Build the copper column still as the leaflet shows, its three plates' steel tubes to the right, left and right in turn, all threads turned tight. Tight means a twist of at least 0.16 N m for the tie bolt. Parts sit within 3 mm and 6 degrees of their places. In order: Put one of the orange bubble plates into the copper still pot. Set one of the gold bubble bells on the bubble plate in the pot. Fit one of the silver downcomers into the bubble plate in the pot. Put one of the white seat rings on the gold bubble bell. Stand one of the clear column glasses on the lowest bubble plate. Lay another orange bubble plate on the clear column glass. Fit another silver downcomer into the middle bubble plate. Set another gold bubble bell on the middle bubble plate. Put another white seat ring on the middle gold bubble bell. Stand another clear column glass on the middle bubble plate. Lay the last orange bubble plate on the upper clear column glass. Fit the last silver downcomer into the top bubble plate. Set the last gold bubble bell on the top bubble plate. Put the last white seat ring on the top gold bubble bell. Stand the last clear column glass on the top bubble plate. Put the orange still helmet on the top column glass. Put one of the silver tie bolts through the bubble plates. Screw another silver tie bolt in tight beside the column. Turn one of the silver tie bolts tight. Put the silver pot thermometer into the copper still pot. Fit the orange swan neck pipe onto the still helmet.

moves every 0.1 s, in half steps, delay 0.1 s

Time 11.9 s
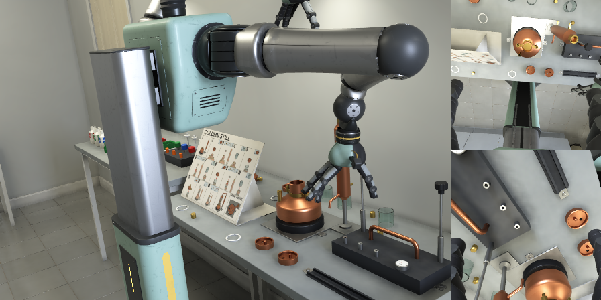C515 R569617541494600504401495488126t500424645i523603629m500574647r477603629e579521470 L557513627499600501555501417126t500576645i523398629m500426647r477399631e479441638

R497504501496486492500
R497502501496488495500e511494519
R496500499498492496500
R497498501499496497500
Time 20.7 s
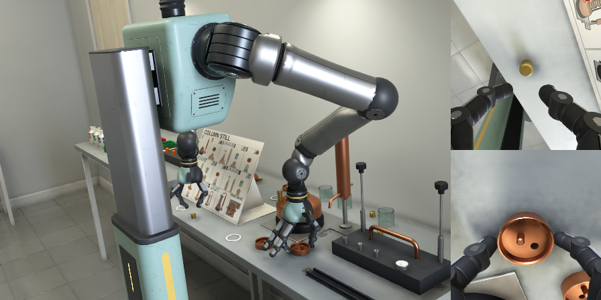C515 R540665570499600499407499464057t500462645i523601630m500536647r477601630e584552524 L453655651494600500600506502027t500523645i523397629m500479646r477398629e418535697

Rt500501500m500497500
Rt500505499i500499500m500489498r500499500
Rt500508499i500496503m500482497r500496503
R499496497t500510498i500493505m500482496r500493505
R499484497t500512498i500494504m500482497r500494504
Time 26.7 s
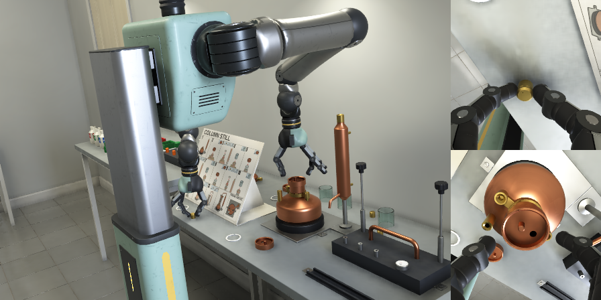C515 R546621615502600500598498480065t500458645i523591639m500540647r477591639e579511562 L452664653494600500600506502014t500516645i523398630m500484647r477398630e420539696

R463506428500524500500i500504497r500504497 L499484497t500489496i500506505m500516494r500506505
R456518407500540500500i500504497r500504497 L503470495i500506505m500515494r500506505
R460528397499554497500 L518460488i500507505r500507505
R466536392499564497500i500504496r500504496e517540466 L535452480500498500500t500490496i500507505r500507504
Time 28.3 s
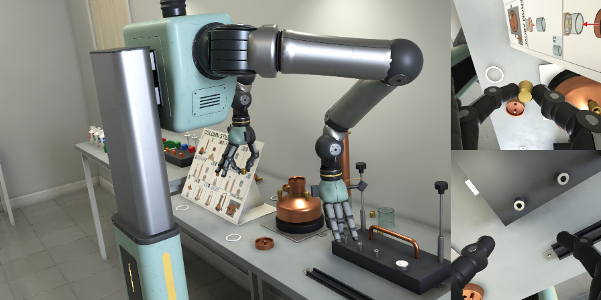C515 R565647556500600495510495401065t500457645i523603629m500541647r477603629e591530506 L505617629494600498592506538012t500515645i523416643m500486646r477421645e483517691

R517496504 L615486460500480500500e577478441
L611502463500482500500e567504446
R498498499 L597510468498488499500e555512450
L579512478499494497500
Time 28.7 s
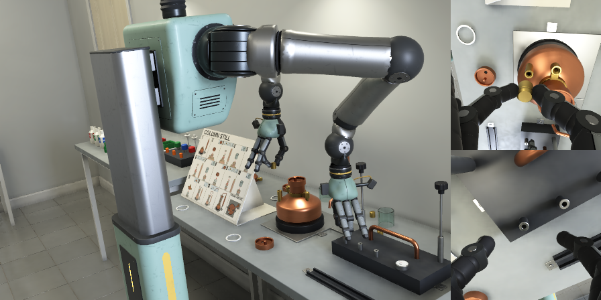C515 R570646557500600495510495401065t500457645i523603629m500541647r477603629e591529506 L530614620494600497585506552012t500515645i523416643m500486646r477421645e500511678

L555512486499496497500
L535508490
L513504494
L501500498
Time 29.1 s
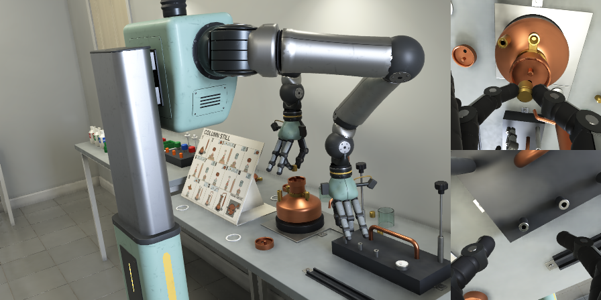C515 R570646557500600495510495401065t500457645i523603629m500541647r477603629e591529506 L544617616495600497583506555012t500515645i523416643m500486646r477421645e507513671

hold
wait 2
R497498501
R496498502 L495500504
hold
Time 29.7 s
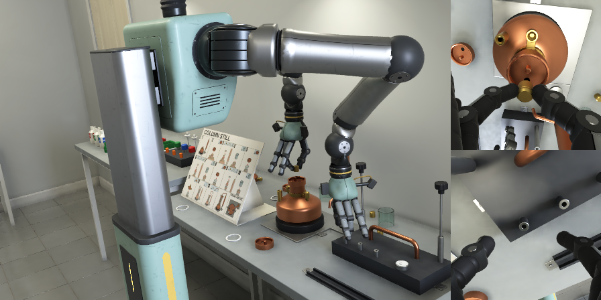C515 R570646557500600495510495401065t500457645i523603629m500541647r477603629e591529506 L545617616495600497583506555012t500515645i523416643m500486646r477421645e508513670

hold
hold
R502502501500506500500t500503500m500497500 L493510507501500498500
R503506502500514500500t500506500m500493500 L490522512501500496500
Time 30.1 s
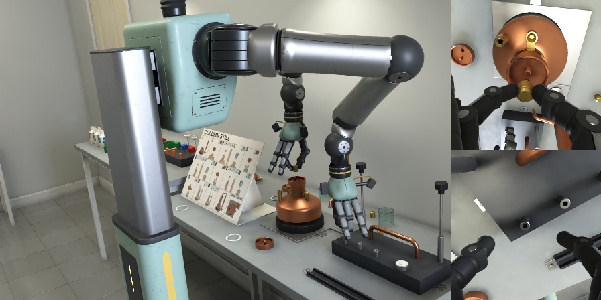C515 R570646557500600495510495401065t500457645i523603629m500541647r477603629e591529506 L545618616496600497583505555012t500515645i523416643m500486646r477421645e507513671

R505506503500518500500t500510500m500490500 L491526511501500496500
R505506503501516498500t500512500m500489500 L494522506
R503508499499510497500t500512500m500489500 L497518501
R501508498498506499500t500512500m500488500 L498516499
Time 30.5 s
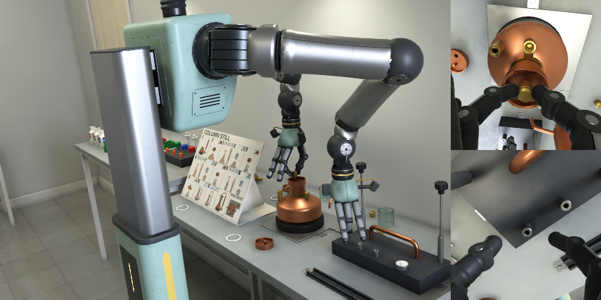C515 R572648557500600495498495400045t500467645i523603629m500530647r477603629e590530506 L543623618497600497583504555012t500515645i523416643m500486646r477421645e506516672

R497510501t500506500m500498500
R496510502t500505499i500499501m500493498r500499501 L497502501
R497510501t500502500i500500499m500498500r500500499
R497510501t500505500m500495500
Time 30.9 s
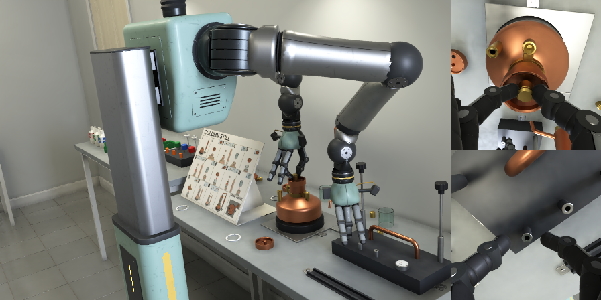C515 R572651557500600495496495400029t500475645i523602629m500522646r477602629e590532507 L543625618498600497583504555012t500515645i523416643m500486646r477421645e507518672

R497510501t500504499i500500499m500496499r500500499
R497508501t500501500i500502498m500499500r500502498
R497504501t500501500m500499500
Rt500505499i500503498m500493498r500503498
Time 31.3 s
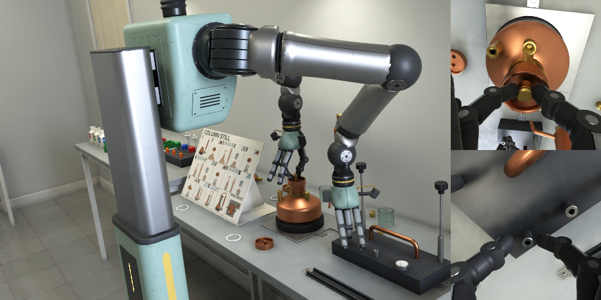C515 R572653557500600494496494400022t500478645i523599633m500519646r477599633e590533508 L543625618498600497583504555012t500515645i523416643m500486646r477421645e507518672

Rt500501500i500504496m500500501r500504496
Rt500503499i500503497m500497499r500503497
Rt500500501i500502498m500501501r500502498 Lt500492497i500496498m500511496
Rt500504501m500497501 Lt500497499i500499499m500504499
